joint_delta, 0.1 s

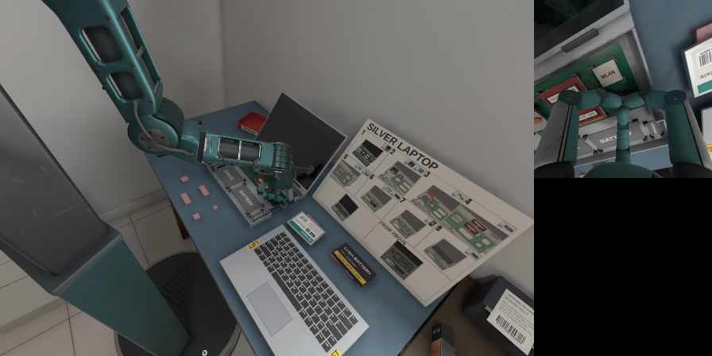R joints 53 3 74 40 -63 102, 329 -223 808, 0 0 -100, -98 -19 0, 7, tips 0 -12 135, 11 6 136, -10 6 136. Torso joints 837. Base. Camera -140 -401 1419, 63 29 -72, 49 -87 8

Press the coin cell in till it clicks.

R496515450509528481499t500500501i500500501m501499501 B500500500
